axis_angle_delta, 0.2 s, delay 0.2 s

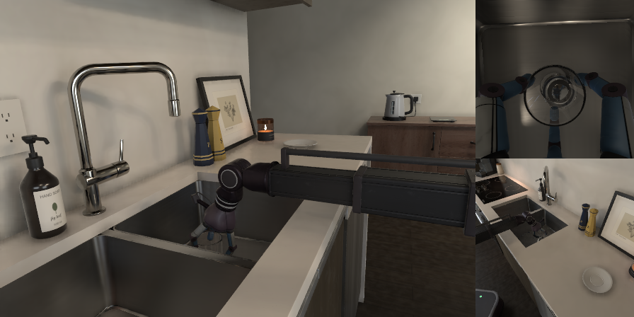R 633 -647 769, 27 -31 -91, -95 -24 -20, 73, tips 0 -45 146, 39 21 146, -39 22 146. Camera 801 169 1232, -30 -92 -25, -95 32 -5

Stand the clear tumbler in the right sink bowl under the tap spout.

position: 1.2 -1.3 0.0; gripper: 5.8; thumb: 0.1 2.2 -0.5; index: -2.9 -2.2 -1.2; middle: 2.3 -1.3 -0.6
